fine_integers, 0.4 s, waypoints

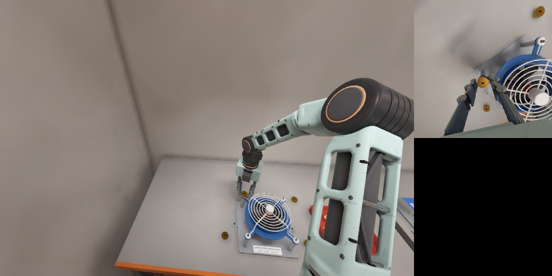R 507 24 919, 0 -1 -100, -32 -95 1, 35. Base. Camera 7 144 1574, 81 9 -59, 11 -99 0
50696,2432,91886,30917,-5117,20,3515,0,0,0

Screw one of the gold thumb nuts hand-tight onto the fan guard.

50771,2510,91879,31204,3218,-17,2019,-16,6,0
